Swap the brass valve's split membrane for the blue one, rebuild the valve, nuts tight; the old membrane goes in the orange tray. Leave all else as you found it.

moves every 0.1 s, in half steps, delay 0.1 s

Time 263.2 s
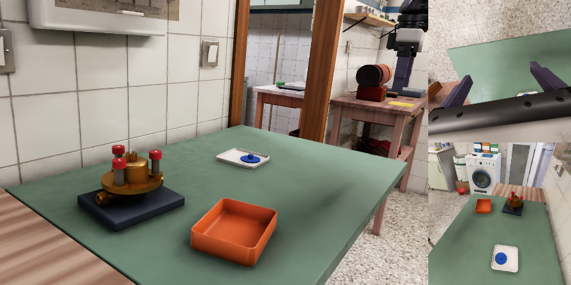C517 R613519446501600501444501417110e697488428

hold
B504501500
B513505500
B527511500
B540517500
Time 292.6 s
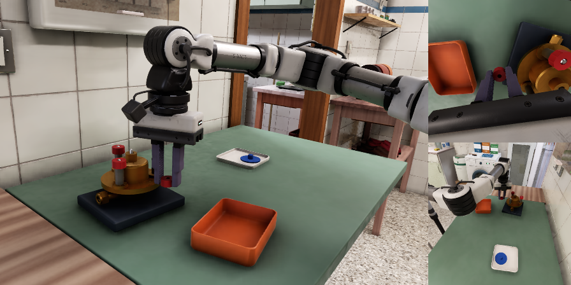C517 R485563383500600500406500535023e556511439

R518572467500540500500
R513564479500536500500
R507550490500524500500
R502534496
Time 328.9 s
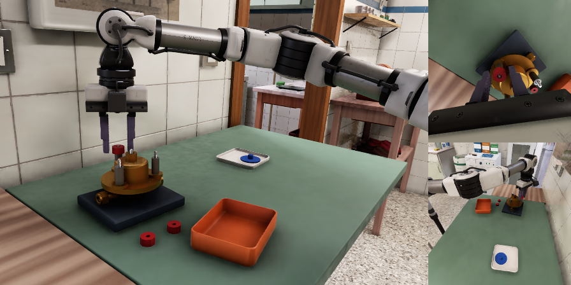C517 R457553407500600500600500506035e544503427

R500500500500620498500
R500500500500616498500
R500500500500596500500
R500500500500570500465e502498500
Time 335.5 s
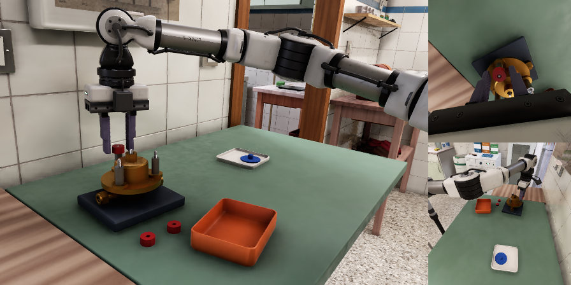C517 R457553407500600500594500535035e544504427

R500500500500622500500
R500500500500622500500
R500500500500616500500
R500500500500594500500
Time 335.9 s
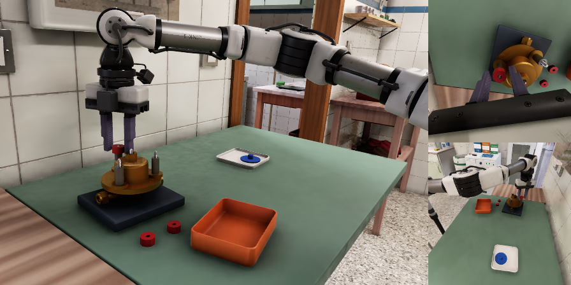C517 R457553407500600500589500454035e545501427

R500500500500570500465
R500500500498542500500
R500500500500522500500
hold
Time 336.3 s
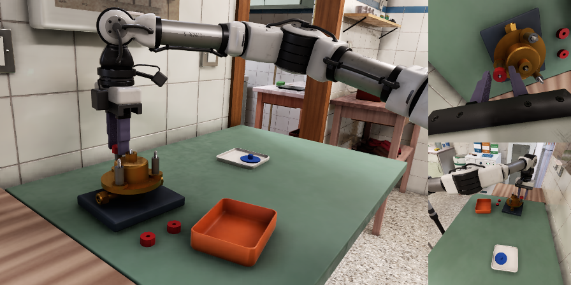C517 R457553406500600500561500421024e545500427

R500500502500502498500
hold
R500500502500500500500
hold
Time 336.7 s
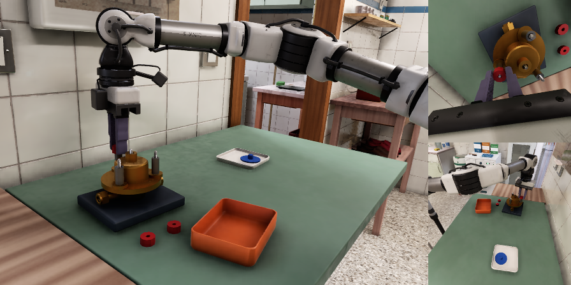C517 R457553406500600500559500419023e545500426

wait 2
R500500502500454500500
R500500502500408500500
R500500500500380500500
R500500500500378502500
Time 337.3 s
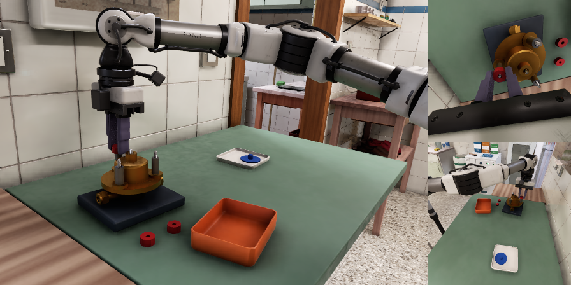C517 R457553406500600500586500448023e544502427

R500500500500378502500
R500500500500380502500
R500500500500380502500
R500500500500380502500
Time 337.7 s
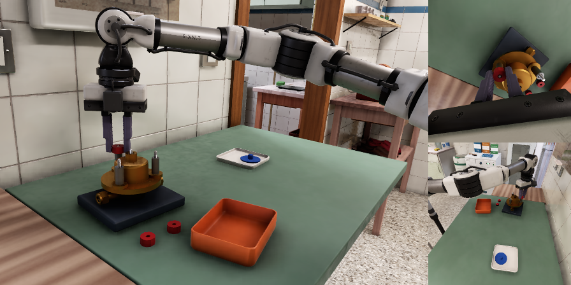C517 R457553407500600500596500529023e544504427

R500500500500380502500
R502500500500380502500
R502500500500378500500
R502500500500378500500e502516504
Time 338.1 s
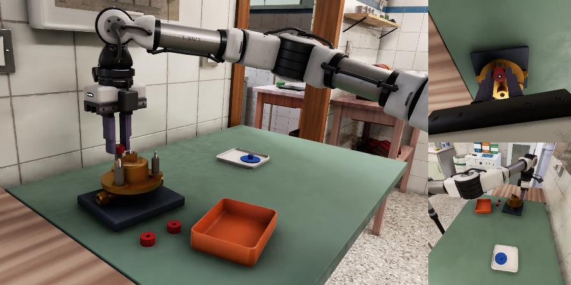C517 R457553407500600500543500590023e544505427

R502500500500380500500
R502500500500380500500
R502500500500380500500
R502500502500380500500
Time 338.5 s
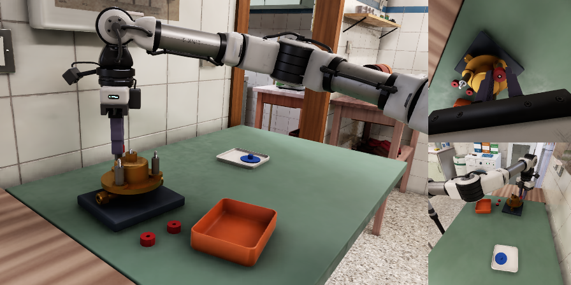C517 R457553406500600500461500592023e544507427

R502500502500380500500
R502500502500380500500
R502500502500380500500
R500500502500380500500
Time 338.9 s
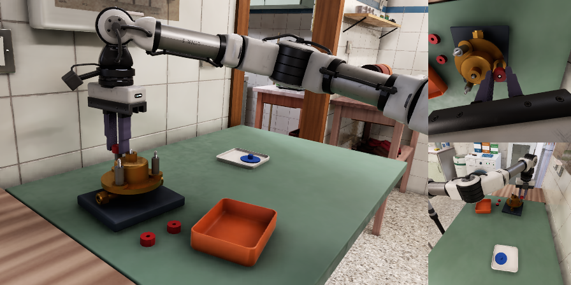C517 R457553406500600500406500534023e543508427

R500500502500378500500
R500500502500378502500
R500500502500380502500
R500500502498380502500
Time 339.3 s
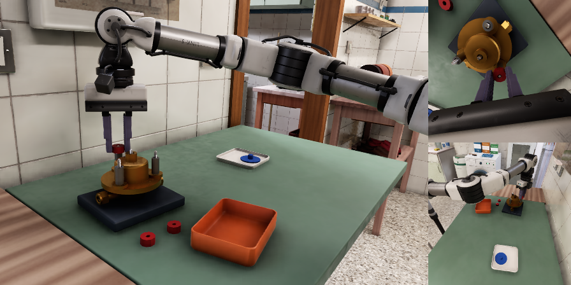C517 R457553406500600500412500452023e543509427

R500500502498380500500
R500500502500384500500
R500500502500400502500
R500500502500424502512
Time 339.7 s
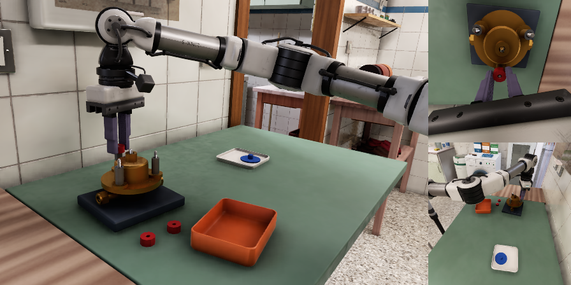C517 R457553406500600500474500403023e543510428

R500500502500456500500
hold
hold
R500500498500508500500
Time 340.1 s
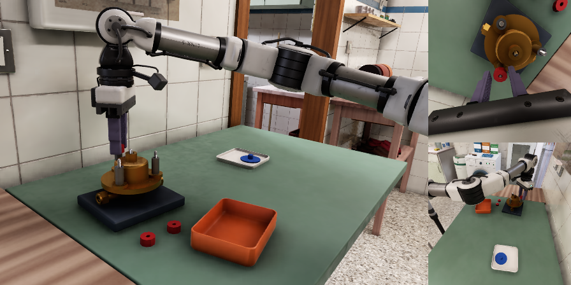C517 R457553407500600500501500400035e543510428

R500500498500546500500
R500500498500590500500
R500500500500616500500
R500500500500620500500e498502500
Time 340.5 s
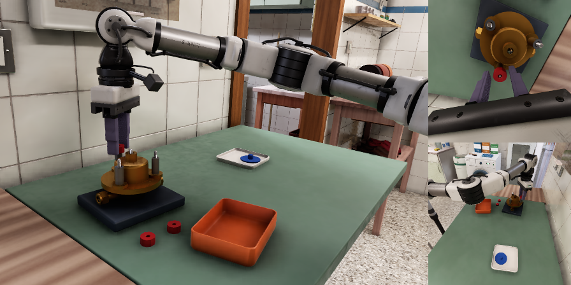C517 R457553407500600500461500408035e543509428

R500500500500620500500
R500500500500620500500
R500500500500620500500
R500498500500620500500
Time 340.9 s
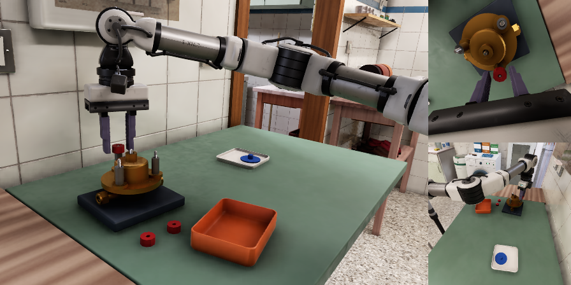C517 R457553407500600500406500467035e543509428

R500500500500620500500
R500500500500620500500
R500500500500620500500
R500500500500620500500
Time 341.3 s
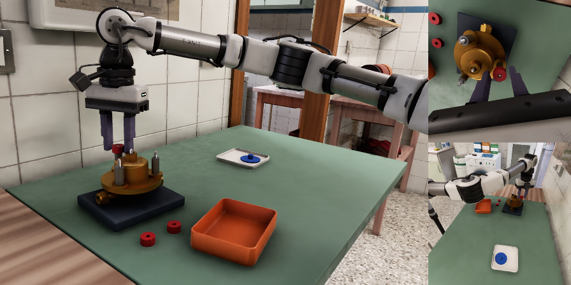C517 R457553407500600500412500547035e544508428

R500500500500620500500
R500500500500622500500
R500500500500622500500
R500500500500620500500e500500500
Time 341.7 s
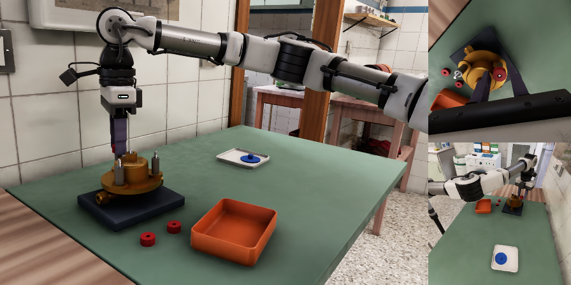C517 R457553407500600500476500597035e544506428

R500500500500620500500
R500500500500620500500
R500500502500620498500
R500500500500620500500
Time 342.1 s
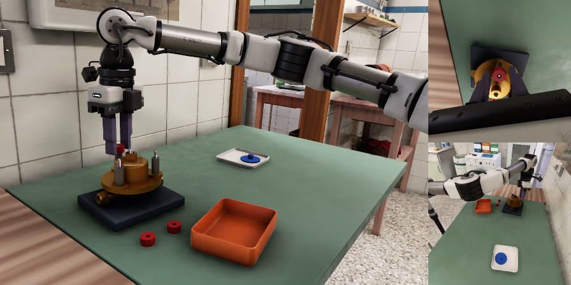C517 R457553407500600500556500583035e544505427

R500500500500620500500
R500500500500620500500
R500498500500620500500
R500500500500620500500
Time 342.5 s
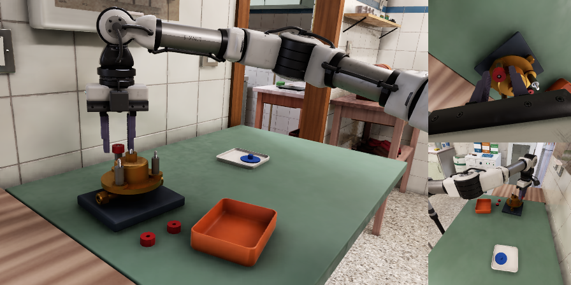C517 R457553407500600500599500515035e544503427

R500500500500620500500
R500500500498616500500
R500500500500596500500
R500500502500572498465
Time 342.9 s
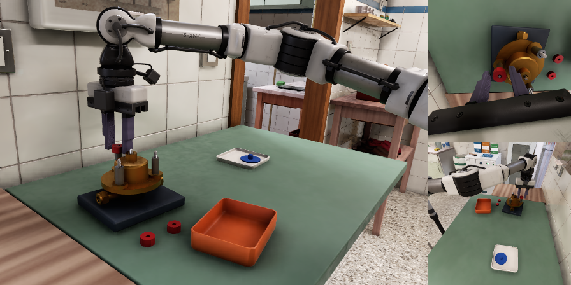C517 R457553407500600500579500438035e545501427

R500500500500542498500
R500500500500522500500
hold
hold
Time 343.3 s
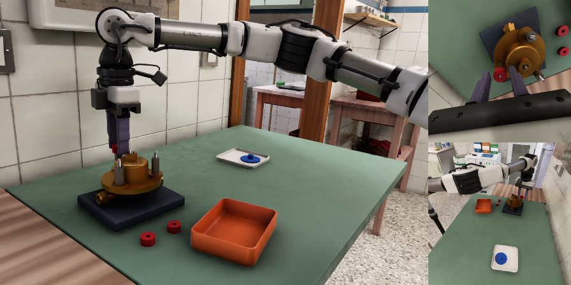C517 R457553407500600500559500419029e545500426

hold
hold
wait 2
R500500500500460500500
R500498500500420500500
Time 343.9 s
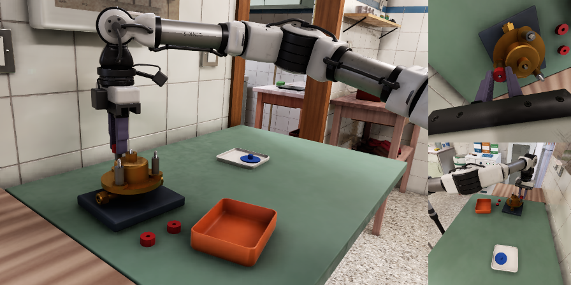C517 R457553406500600500560500420023e545500426

R500498500500392500500
R500498500500386500500
R500498500500382500500
R500498500500380500500
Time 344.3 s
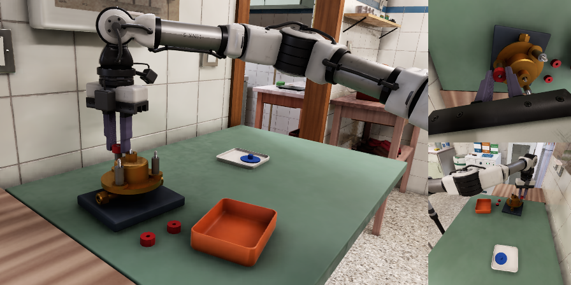C517 R457553407500600500598500481023e544502427

R500498500500378500500
R500498500500378500500e496516502
R502496500500380500500
R502496500498380500500
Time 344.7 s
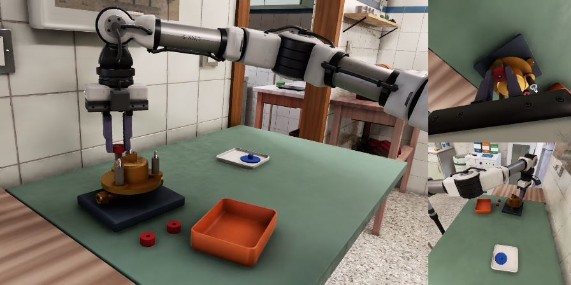C517 R457553407500600500579500561023e544505427

R502496500500380500500
R502496500500380500500
R502496500500380500500
R502496500500380500500
